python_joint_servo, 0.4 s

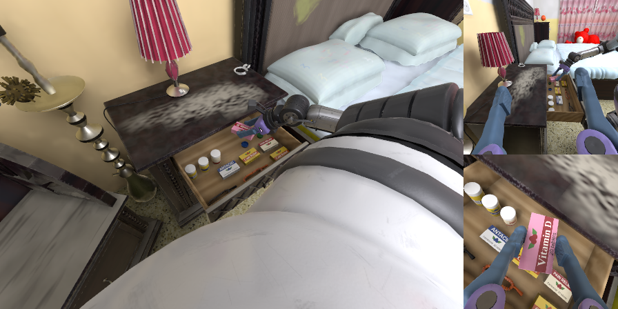R joints -44 53 23 125 -128 40 2, 384 -424 167, 68 17 -71, 25 -97 1, 45. L joints 50 20 -22 82 114 -80 137, 546 70 458, -10 -99 -7, -97 8 23, 100. Torso joints 73. Camera 91 -52 648, 41 -42 -81, -72 -70 0
right.servo_j([-0.771, 0.932, 0.408, 2.182, -2.227, 0.695, 0.028])
right.gripper.move(0.045)
left.servo_j([0.866, 0.345, -0.378, 1.427, 1.981, -1.390, 2.397])
left.gripper.move(0.100)
torso.move(0.073)

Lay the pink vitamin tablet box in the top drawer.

right.servo_j([-0.544, 0.810, 0.105, 2.029, -2.431, 0.643, 0.035])
right.gripper.move(0.044)
